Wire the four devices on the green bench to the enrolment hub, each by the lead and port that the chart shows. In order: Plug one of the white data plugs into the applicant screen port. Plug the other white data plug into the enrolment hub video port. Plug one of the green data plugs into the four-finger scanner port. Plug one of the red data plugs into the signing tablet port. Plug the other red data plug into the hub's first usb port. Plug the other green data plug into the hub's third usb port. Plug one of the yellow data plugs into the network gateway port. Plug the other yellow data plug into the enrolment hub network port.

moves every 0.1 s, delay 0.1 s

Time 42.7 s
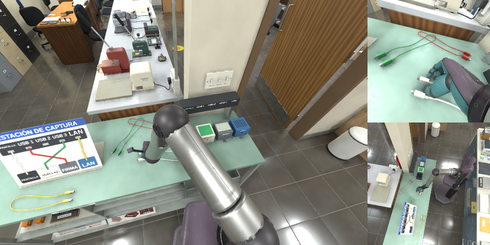C551 R435709359459591498495500600015t515526625i515567626m506544575r490541566l479539560e489582315

hold
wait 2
Rt500503500i500496500
Rt500506500i500494500
Rt500506500i500494500
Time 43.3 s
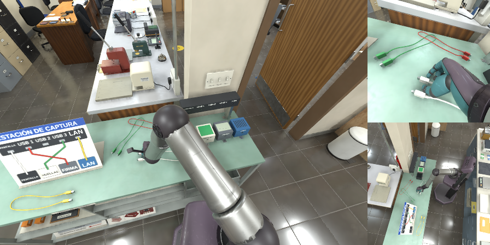C551 R435709359459591498495500600012t515527625i515565626m506544575r490541566l479539560e489582314

Rt500505500i501493500
Rt500505500i501494500
Rt500505500i501493500
Rt499505500
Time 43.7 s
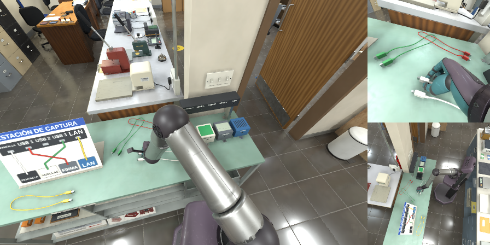C551 R435709359459591498495500600002t516534625i516558626m506544575r490541566l479539560e489582314

Rt500507498i501492497m500500499
Rt501516494i502483493m500500497r500500497l500500498
Rt502520491i503480490l501500497
Rt501513495i502488495m500500497r500500497
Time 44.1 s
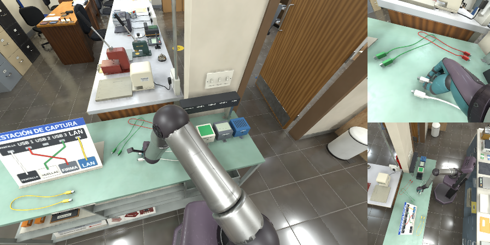C551 R435709359459591498495500600000t515535625i516556626m506544573r490541564l479539558e489582314

Rt501510497i498490496m500500497r500500497l501501497
Rt504509497i494490495m500500497
Rt505510497i500489495m500500497r500500497l500500498
Ri502489496m500500497r500500497l500500498
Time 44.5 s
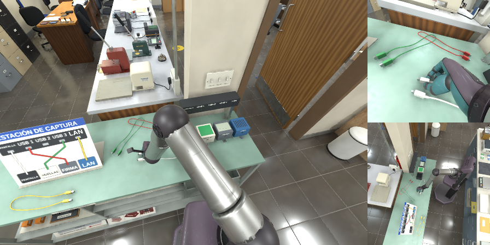C551 R435709359459591498495500600000t514535624i516556625m506544569r490541561l479540555e489582314

hold
Rm500500497r499501497l500501498
R501496499
R502485498m500500497l500501498
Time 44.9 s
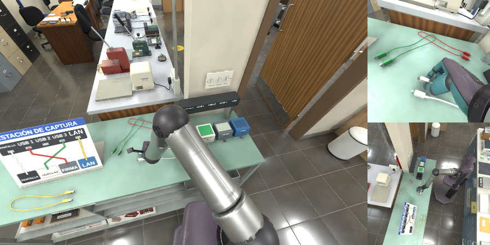C551 R435709359459591498495500600000t516535624i516556625m506544566r490541558l479540552e489582314

R507473498500503500500
R517462495498509500500m500501498r500501499l500501499
R529457492496517501500
R543455487493523501500r500502499
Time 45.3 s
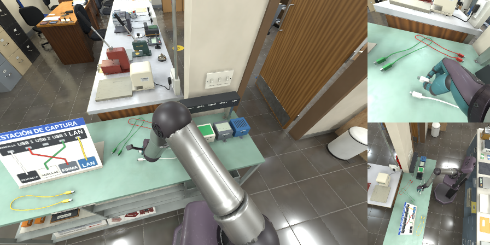C551 R438700358459591499501501600000t516535624i516556625m506545563r490542556l478542551e491575310

R554455483492528502500t502514495i502487495
R563458479491530502500t502517494i503484494
R568463476492530501500t502519493i503482493
R571469475492530501500t502521492i503479491
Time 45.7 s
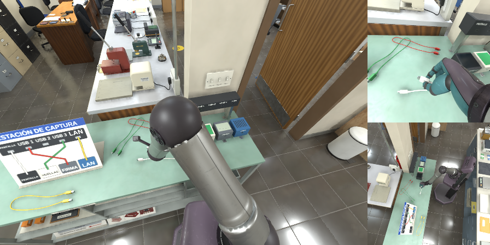C551 R456685353457590504532511594000t516535624i517556626m506545563r490543556l478542551e494559296

R573474476491530501500t503523491i504477490
R575479478491531501500i504477489
R577485481490532501500
R577491487490534501500
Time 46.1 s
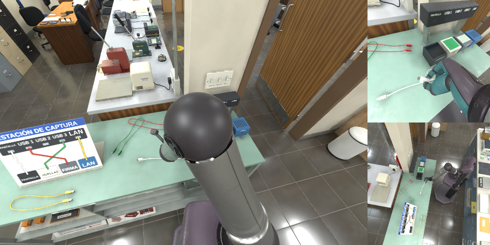C551 R480676347458590511563520575000t515535624i516555625m506545563r490543556l478542551e503547285

R574497494490535501500
R564504504490534501500
R551508512491531501500
R535510516492525501500i504479490
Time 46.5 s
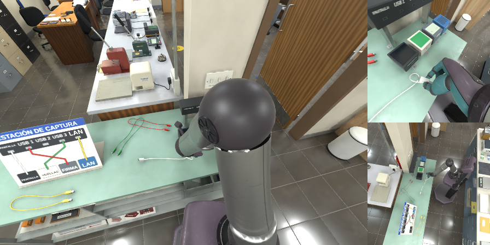C551 R503675346462591517586528543000t515535624i516555625m506545563r490543556l478542551e515543286

R522509515495517501500t503516494i503486494
R511506509497509501500t503511497i502491497
R505502504499504500500i501490496
R502500500t502510497
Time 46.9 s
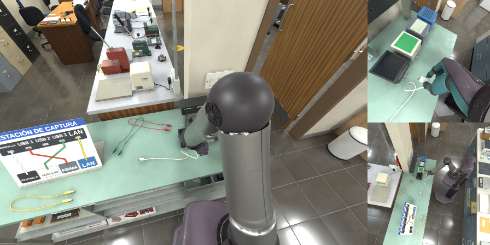C551 R511678351465592518592531523000t516535624i517556626m506545563r490543556l478542551e519545294

Ri501489496
hold
hold
hold
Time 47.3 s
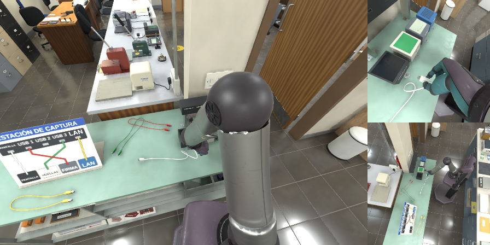C551 R511679351465592518593531523000t516535624i516556626m506545563r490543556l478542551e519545294

R504493487502500506500
R508489475504501512500e512485474
R513488464506501521500
R515493461506502528500
R513503468503502531500t501513496i502486495
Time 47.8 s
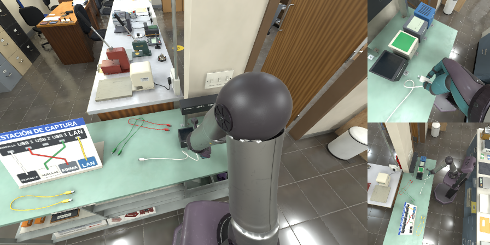C551 R513676345455587522589540523000t516535624i516556626m506545563r490543556l478542551e523541288

R510513479499502532500t501515495i503484494e530505523
R506522492496502532500t501517494i503482493e536518549
R502531503492503534500t502520492i504480491
R500537514489503536500t502522491i504478490
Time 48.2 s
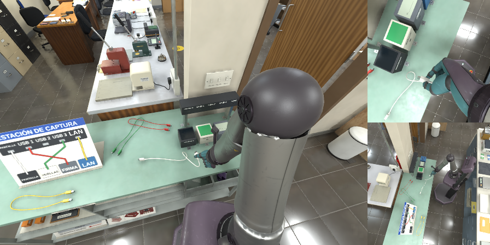C551 R515678337428565524569569522000t516535624i516556626m506545563r490543556l478542551e532542292

R498541524487503536500t503523490i505477489e562561576
R496541531485503535500t502523491e556568567
R494539536484503533500e543571557
R493535537485502527500
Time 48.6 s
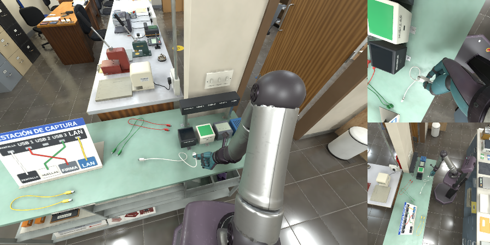C551 R513690344408533520536593508000t516536624i516556625m506545563r490543556l478542551e550559317

R493528536489501519500
R494521533494501511500
R494515529
R495510521t502520492i504480491
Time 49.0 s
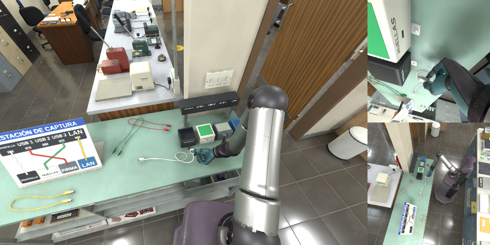C551 R510699356402511519510599493000t516536624i516556625m506545563r490543556l478542551e556578330

R497505512500500500500t501512496i502487495
Rt501510497i502489496
hold
hold
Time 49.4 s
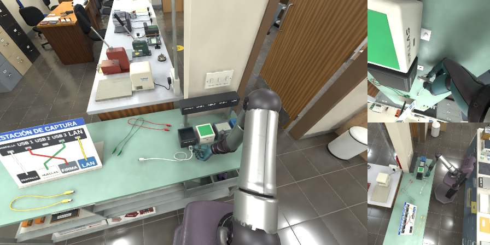C551 R509701362402510519509599492000t516535624i516556625m506545563r490543556l478542551e555582332

Ri502489496
hold
hold
R499501503503498502500
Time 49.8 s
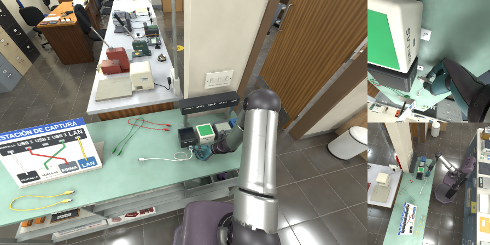C551 R509702362402510519509599492000t516535624i516556626m506545563r490543556l478542551e555582332

R497502506506497504500
R497502508506497503500
R498501507
R498500504
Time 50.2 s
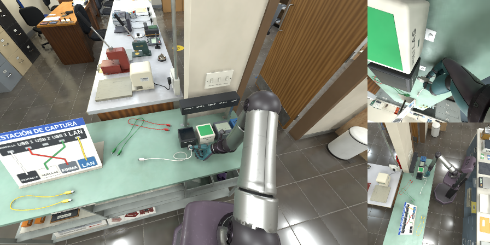C551 R508702364402506517506600497000t516535624i516556626m506545563r490543556l478542551e557585333

R499500503
hold
R500499501
R501498501
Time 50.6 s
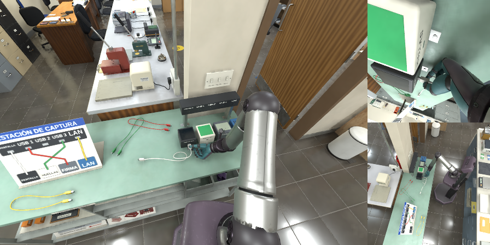C551 R507702365402506516506600498000t515535624i516556626m506545563r490543556l478542551e557585333

hold
R501498501t502512496i502488495
R500498502t502514495i502485494
R499499503t502517494i503483493
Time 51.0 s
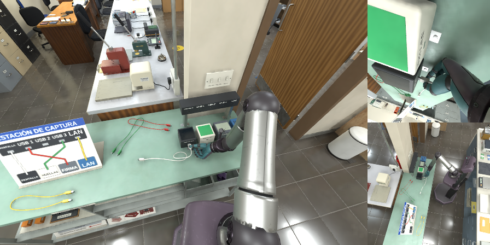C551 R507702365402506516506600498000t515535624i516556625m506545563r490543556l478542551e556585333

R498499504t503519493i504481492
Rt503521492i504478491
Rt504522491i500475488
Ri497474487
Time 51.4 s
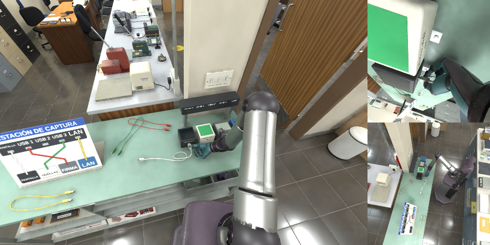C551 R507702366401507516506600497000t515538623i524557626m506545563r490543556l478542551e556585334

Rt507520492i502474488
Rt508520492i503475489
hold
R500499498
